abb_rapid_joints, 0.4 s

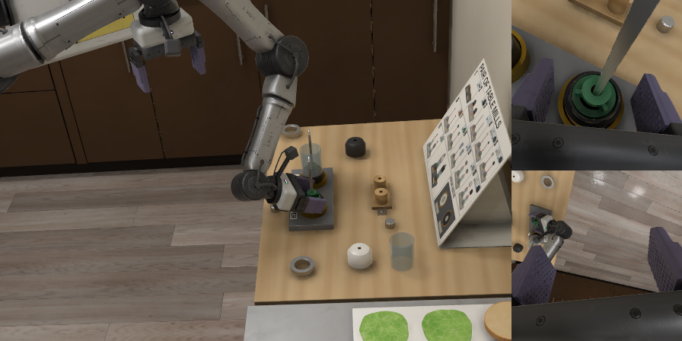R joints 94 8 -73 82 -88 108 -105, 524 34 1463, 0 0 -100, 0 -100 0, 94. L joints 13 38 -71 82 -11 -104 -37, 306 399 901, 16 88 -45, 98 -18 -1, 78. Torso joints 637. Base. Camera 1762 -337 2127, -76 31 -57, 44 89 -11
T_ROB_R: MoveAbsJ [94.2,7.8,-72.6,81.7,-88.3,108.4,-105.2], vmax, fine, tool0;
T_ROB_R: g_MoveTo 94.0;
T_ROB_L: MoveAbsJ [13.1,37.6,-70.9,82.3,-10.9,-104.1,-37.3], vmax, fine, tool0;
T_ROB_L: g_MoveTo 78.0;
Set_torso [637.1];
Set_base [0.0,0.0,0.0];

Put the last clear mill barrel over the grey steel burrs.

T_ROB_L: MoveAbsJ [13.2,36.4,-71.5,87.4,-11.9,-109.4,-38.4], vmax, fine, tool0;
